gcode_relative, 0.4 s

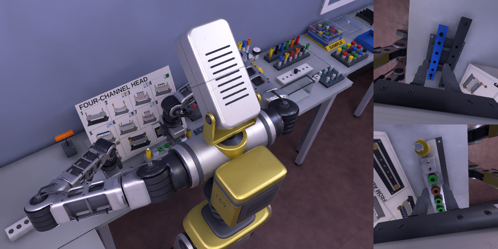R 349 -4 110, 0 0 -100, -100 -3 0, 30. L 317 271 82, 0 0 -100, 100 3 0, 32. Base. Camera -383 428 1216, 54 -37 -76, -53 -84 3

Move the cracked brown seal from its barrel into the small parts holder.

T1 G91 G1 X0.0 Y0.0 Z0.0 A0.0 B0.0 C0.0 S4.6
T2 G91 G1 X-6.9 Y-15.3 Z8.0 A-10.1 B-0.2 C0.6 S29.2
